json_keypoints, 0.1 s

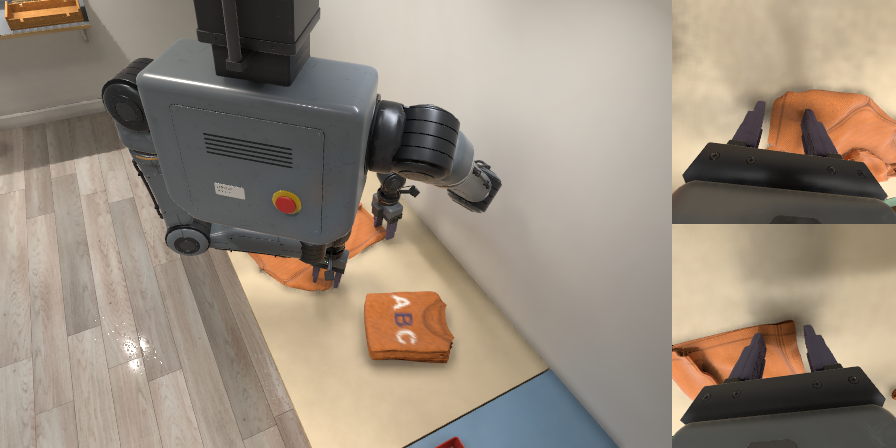R 433 -195 829, -3 -3 -100, -71 -70 4, 54. L 195 -66 823, 0 7 -100, 1 100 7, 51. Base. Camera -590 -229 1861, 69 13 -71, 23 -97 5
{"right": {"points": [436.1, -191.4, 948.6, 459.1, -169.0, 827.2, 406.5, -220.4, 830.1]}, "left": {"points": [195.3, -74.0, 942.8, 195.4, -30.1, 825.6, 194.9, -101.0, 820.6]}, "base": [0.0, 0.0, 0.000]}

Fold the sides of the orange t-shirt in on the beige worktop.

{"right": {"points": [437.2, -191.0, 939.5, 459.2, -168.9, 817.9, 406.6, -220.3, 821.4]}, "left": {"points": [194.8, -74.7, 934.8, 195.1, -31.1, 817.5, 194.6, -102.0, 812.7]}, "base": [0.2, -0.1, 0.000]}
